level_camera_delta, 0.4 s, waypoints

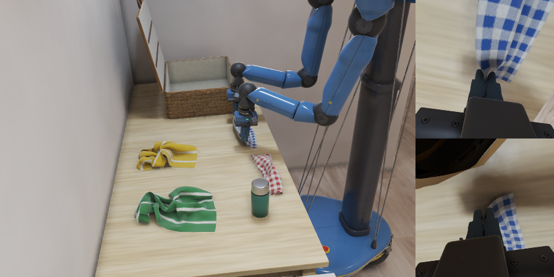R 86 880 1683, -7 100 -1, 99 7 9, 7. L 108 880 1445, -7 100 0, 99 7 10, 6. Base. Camera 926, -3 52 86, 100 6 0

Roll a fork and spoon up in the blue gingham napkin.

R496462499499500516498 L495462500498500516498 B500500500
